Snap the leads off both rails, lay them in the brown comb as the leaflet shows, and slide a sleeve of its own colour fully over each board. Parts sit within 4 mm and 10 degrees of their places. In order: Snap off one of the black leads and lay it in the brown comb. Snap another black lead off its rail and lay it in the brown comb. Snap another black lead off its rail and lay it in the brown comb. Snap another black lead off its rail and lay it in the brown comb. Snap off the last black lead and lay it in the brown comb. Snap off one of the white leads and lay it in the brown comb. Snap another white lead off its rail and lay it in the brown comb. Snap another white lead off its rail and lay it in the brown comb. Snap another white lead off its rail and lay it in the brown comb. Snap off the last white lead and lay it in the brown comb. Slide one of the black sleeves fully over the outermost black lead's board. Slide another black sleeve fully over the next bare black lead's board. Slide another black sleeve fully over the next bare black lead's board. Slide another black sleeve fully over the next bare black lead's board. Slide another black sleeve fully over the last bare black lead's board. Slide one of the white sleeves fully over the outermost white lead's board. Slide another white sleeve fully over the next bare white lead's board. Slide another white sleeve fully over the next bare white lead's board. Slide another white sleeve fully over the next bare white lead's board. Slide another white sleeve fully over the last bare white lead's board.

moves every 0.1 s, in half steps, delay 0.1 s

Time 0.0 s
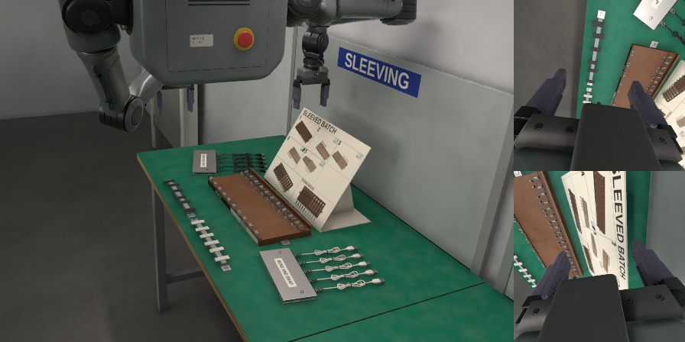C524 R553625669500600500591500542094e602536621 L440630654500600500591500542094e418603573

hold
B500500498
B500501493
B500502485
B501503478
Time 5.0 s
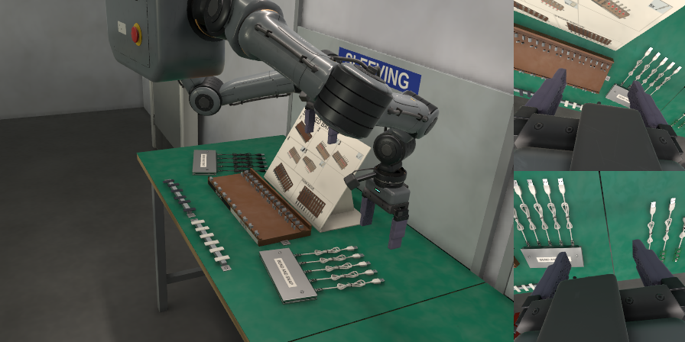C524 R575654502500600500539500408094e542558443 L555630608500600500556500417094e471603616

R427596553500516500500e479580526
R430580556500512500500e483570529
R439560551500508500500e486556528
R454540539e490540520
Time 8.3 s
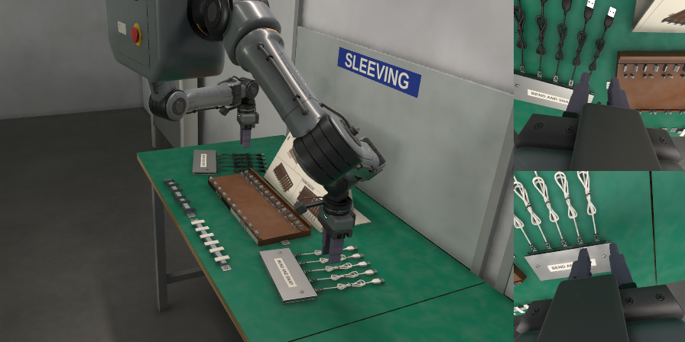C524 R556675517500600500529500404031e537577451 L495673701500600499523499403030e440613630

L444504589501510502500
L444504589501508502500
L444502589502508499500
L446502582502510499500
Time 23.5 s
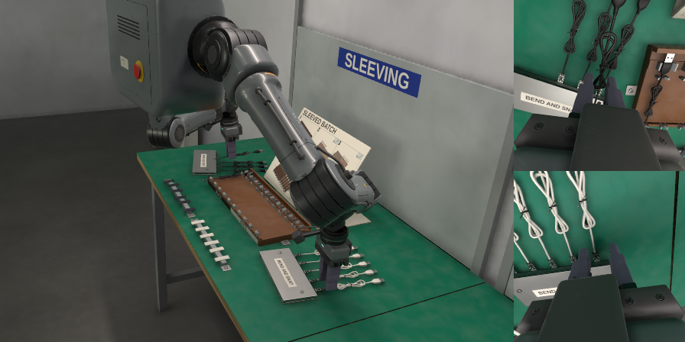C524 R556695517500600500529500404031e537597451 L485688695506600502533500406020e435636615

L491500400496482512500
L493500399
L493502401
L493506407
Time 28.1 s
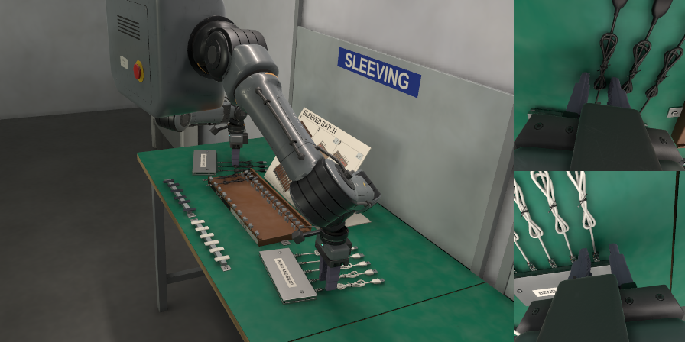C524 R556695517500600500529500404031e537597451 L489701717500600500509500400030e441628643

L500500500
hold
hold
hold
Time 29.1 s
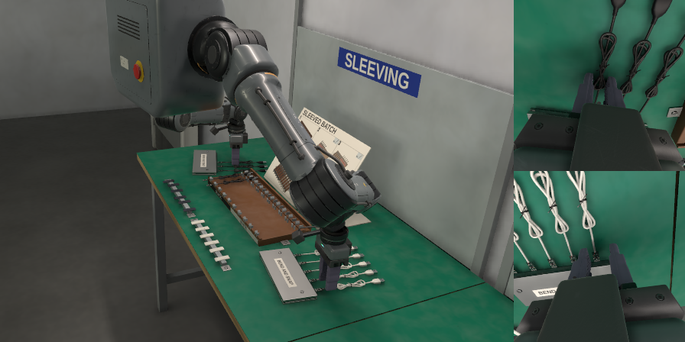C524 R556695517500600500529500404031e537597451 L489700717500600500509500400020e441629643

L504474501501500485500
L503474501503500472500
L497480499502500470500
L497484499502500476500
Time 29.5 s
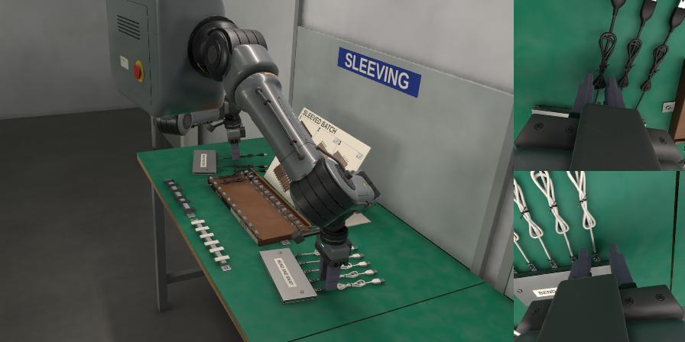C524 R556695517500600500529500404031e537597451 L489695717517599502509500400020e443631636

hold
hold
L501500502499500498500
hold
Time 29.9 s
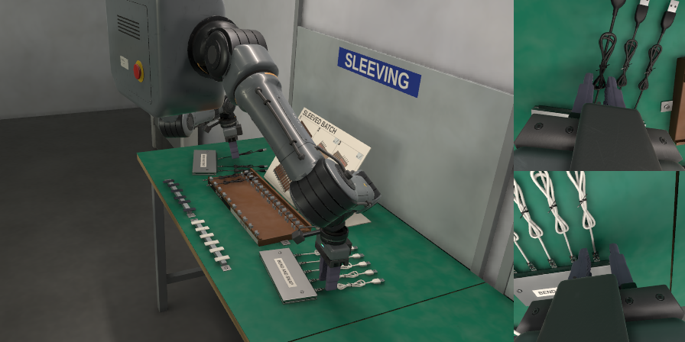C524 R556695517500600500529500404031e537597451 L489693717522597502509500400020e445631634

L499500498500500500500
hold
L501498497
L500490487499496503500
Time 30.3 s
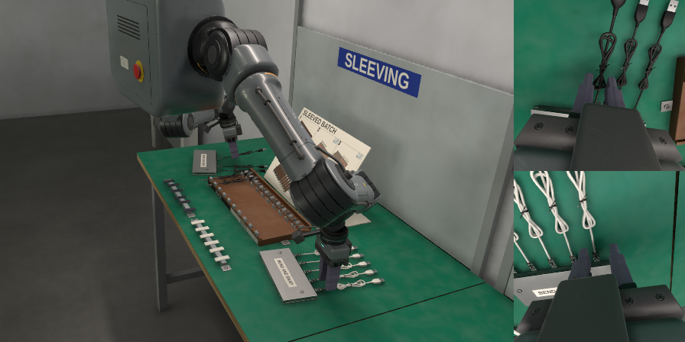C524 R556695517500600500529500404031e537597451 L489693717522597502509500400020e445631633

L498480471498490507500
L498476444498484511500
L496478421496482512500
L495488405496480512500
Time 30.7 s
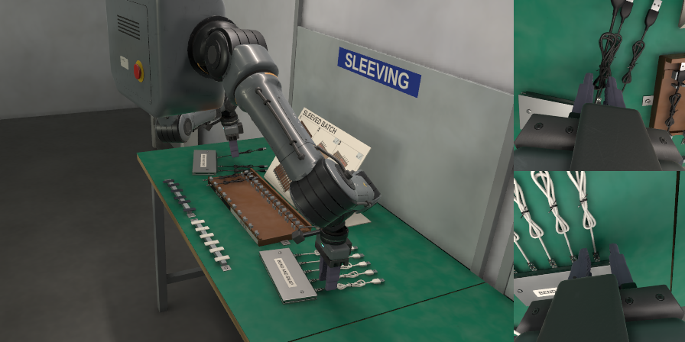C524 R556695517500600500529500404031e537597451 L488688705515599503520499402020e443634623

L495496400496480512500
L497500398496482512500
L497500399496482512500
L497500398496482512500
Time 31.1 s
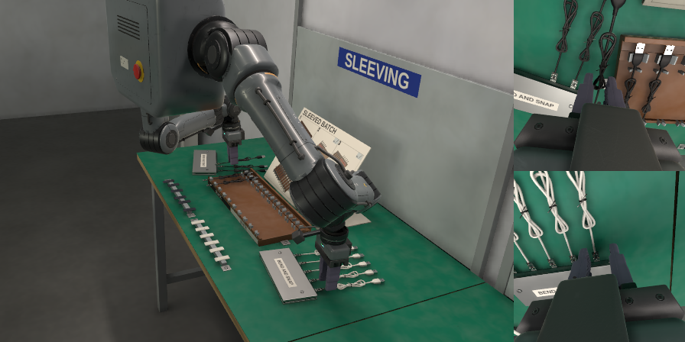C524 R556695517500600500529500404031e537597451 L488688683505600502535500406020e432636609

L495500398496484512500
L497500399498490507500
L498502401
L500506407
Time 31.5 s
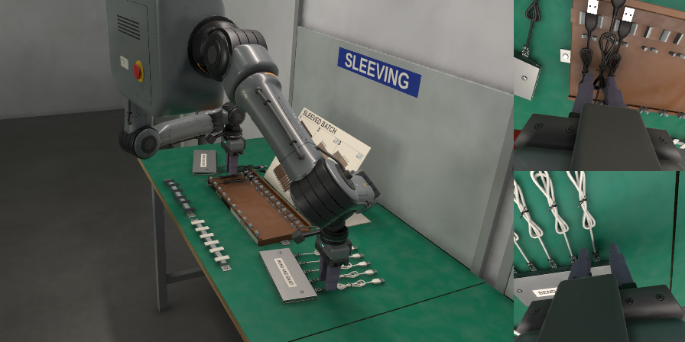C524 R557695517500600500529500404031e537597451 L487688660500600501542501409020e419635601

L501510422
L501522453
L500532481
L500532494
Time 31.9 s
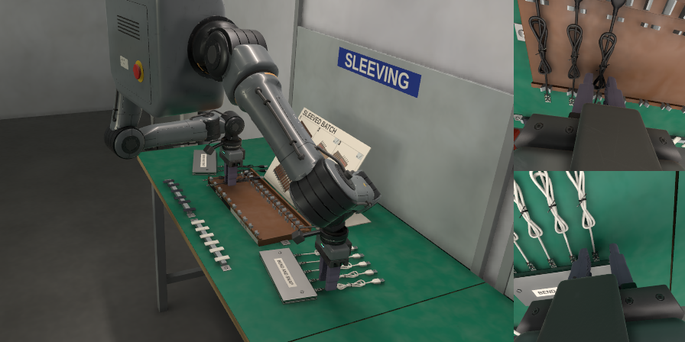C524 R556695517500600500529500404031e537597451 L487692648500600501542501409020e411634600

L499524498500500500510
L500512500
hold
hold
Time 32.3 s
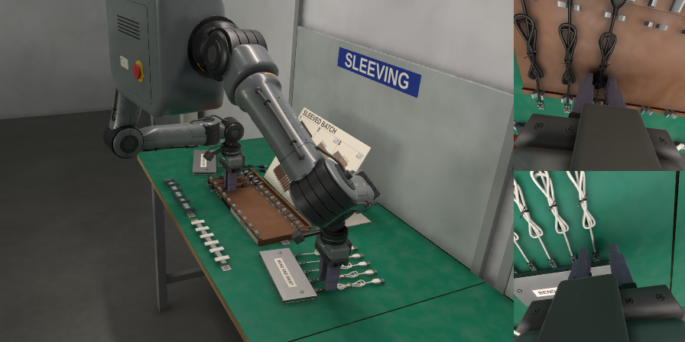C524 R556695517500600500529500404031e537597451 L487695648500600500542501409029e411634600

hold
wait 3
L501484502
L501468508
L498470539500506500500
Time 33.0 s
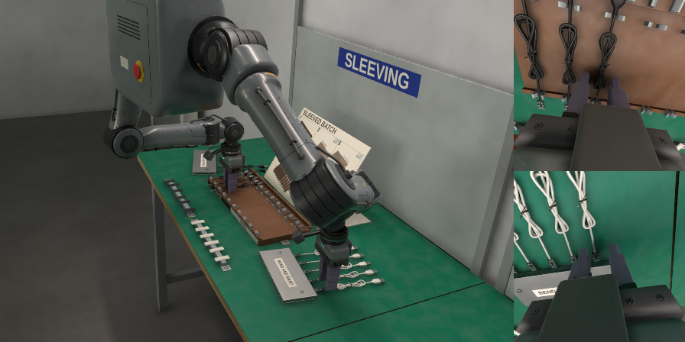C524 R556695517500600500529500404031e537597451 L487693648500600500542501409030e412634599

L497480571500512500500
L498490592498516501500
L496498599500516500500
L495502601500516500500
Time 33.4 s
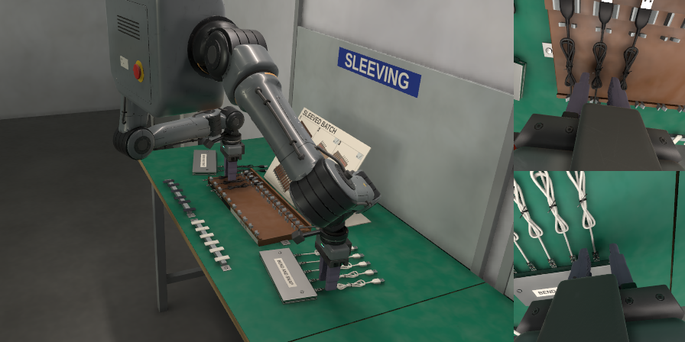C524 R556695517500600500529500404031e537597451 L487689665500600500533500406030e424636603

L493502602500518500500
L496500601502518499500
L496500599503516501500
L494500599501516502500
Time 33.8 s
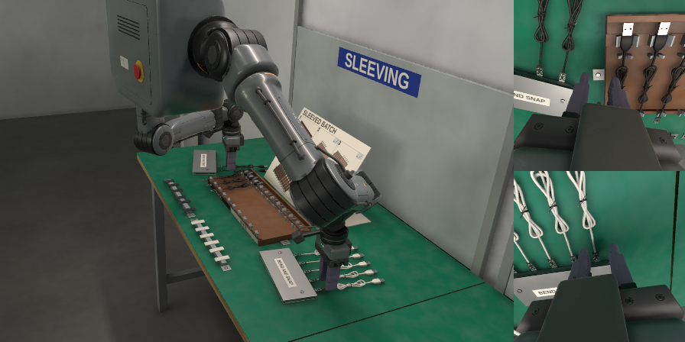C524 R557695517500600500529500404031e537597451 L485690687500600500520500402030e434636617

L495500595500516500500
L497498571502512499500
L498500543502508499500
L498502520
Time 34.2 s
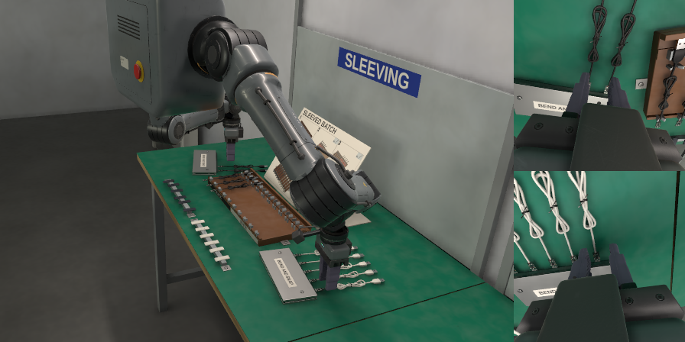C524 R557695517500600500529500404031e537597451 L484690705500600500510500400030e438633629

hold
hold
hold
hold
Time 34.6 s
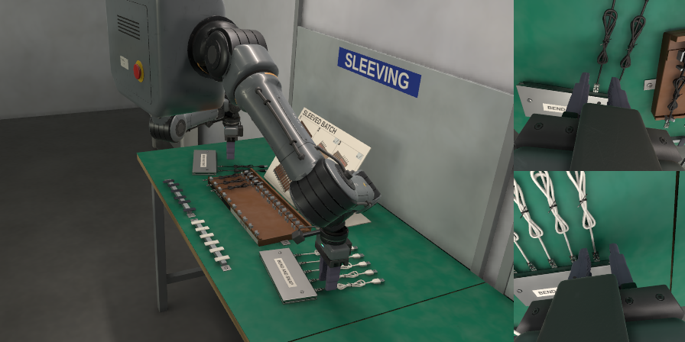C524 R556695517500600500529500404031e537597451 L484690707500600500509500400030e438633630

L508510499
L517520500
L524534502
L526544502
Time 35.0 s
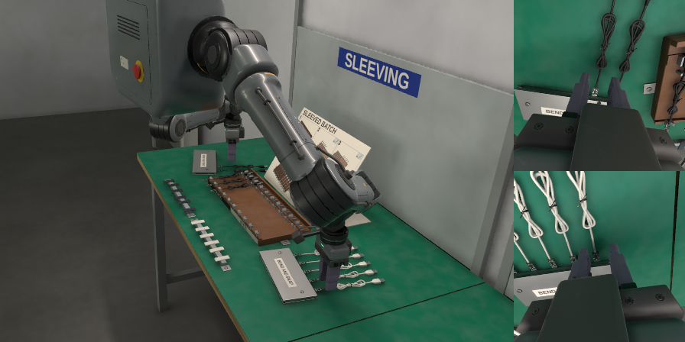C524 R556695517500600500529500404031e537597451 L487693707500600500509500400030e438633632

L515538501
L504528501
hold
L500504500
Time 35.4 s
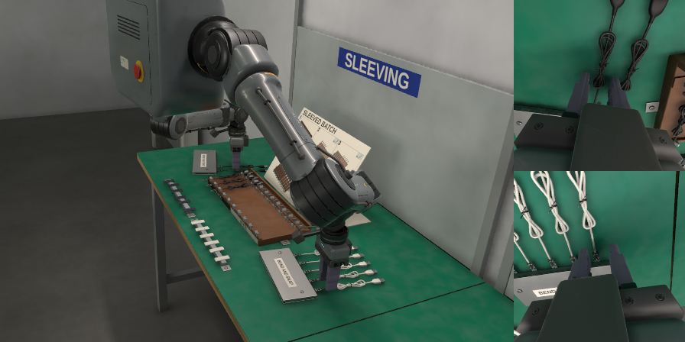C524 R556695517500600500529500404031e537597451 L489701707500600500509500400030e438632635

hold
L499500498500500500470
hold
hold
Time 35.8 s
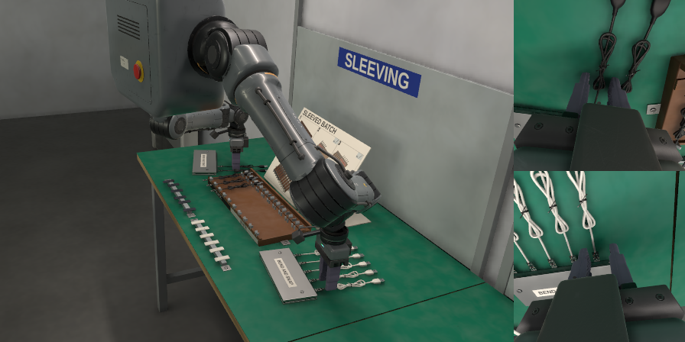C524 R556695517500600500529500404031e537597451 L489701707500600500509500400030e438632635

hold
hold
L500500500
hold
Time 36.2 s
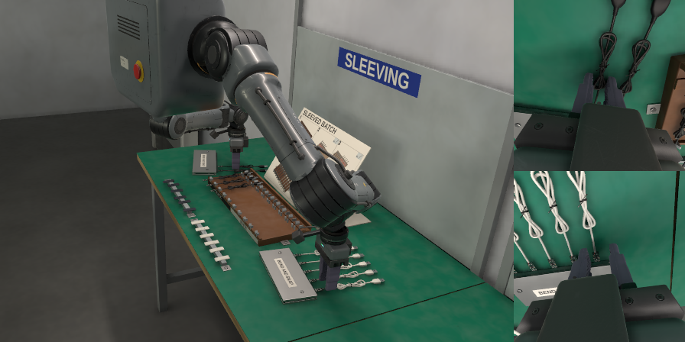C524 R556695517500600500529500404031e537597451 L489701707500600500509500400020e438632635

hold
L500490500
L502480499499500498500
L504474501501500485500
L503474501503500472500
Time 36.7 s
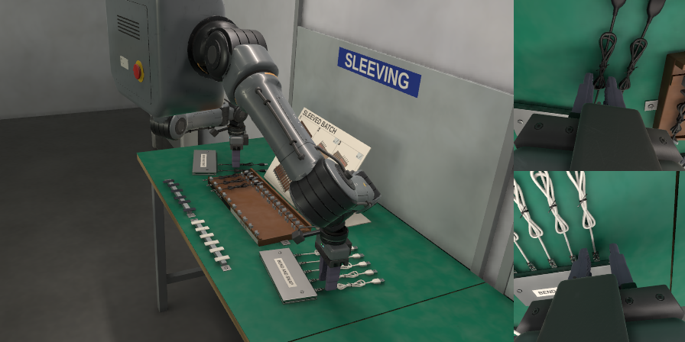C524 R557695517500600500529500404031e537597451 L490697707505600501509500400020e439633632

L497478499503500472500
L497484499503500478500
L501490502502500487500
hold
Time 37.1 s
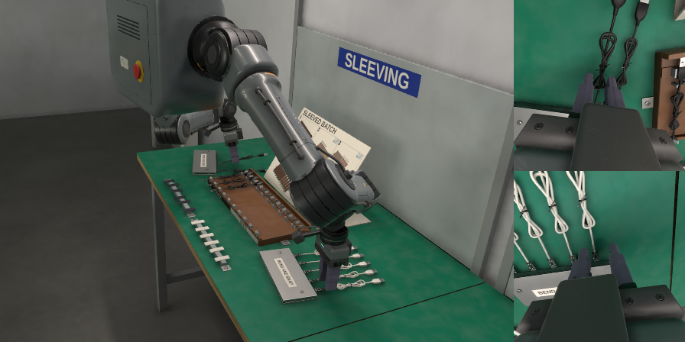C524 R556695517500600500529500404031e537597451 L490694707522597502509500400020e444633624

hold
hold
L499490485499494503500
L500480468498490507500
